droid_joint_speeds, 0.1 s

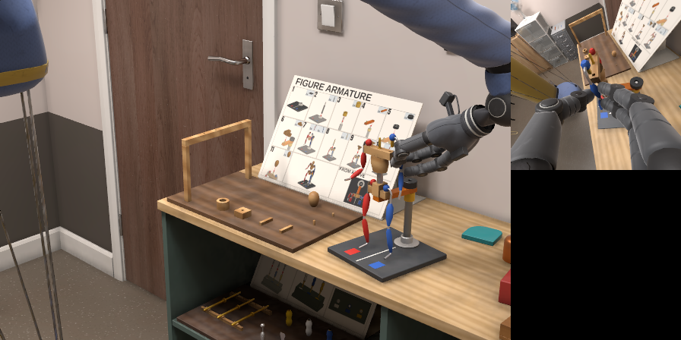R joints 82 57 -113 59 -66 63 110, 746 -533 248, -13 79 -61, 93 -12 -35, 7, tips 0 -14 177, 15 11 179, -15 20 178. Torso joints 921. Base. Camera -439 -1601 825, 56 75 -35, 80 -61 -1

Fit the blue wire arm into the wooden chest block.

[0.02, -0.03, 0.00, 0.07, 0.01, -0.21, 0.03, 1.00, 0.000, 0.000, 0.000, 0.000, 0.000, 0.000, 0.000, 0.000, 0.000, 0.000, 0.000, 0.000, 0.00]
